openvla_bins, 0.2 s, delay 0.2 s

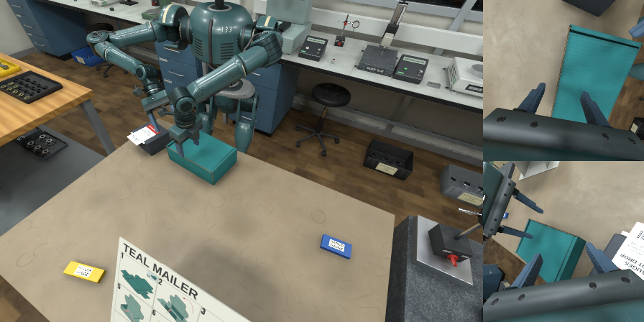R -291 -142 899, 34 93 12, -92 31 23, 84. L -193 -48 838, -9 63 77, 58 -60 56, 68. Base. Camera 719, 3 -68 -74

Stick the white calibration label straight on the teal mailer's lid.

108 131 125 123 127 109 192 128 128 128 128 128 128 157 128 128 128
